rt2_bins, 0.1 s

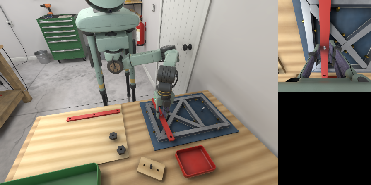R 669 160 899, 0 0 -100, 7 100 0, 25. Base. Camera 1090 -77 1428, -75 21 -63, 28 96 -2

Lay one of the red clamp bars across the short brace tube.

0 128 128 126 128 128 128 255 128 128 128
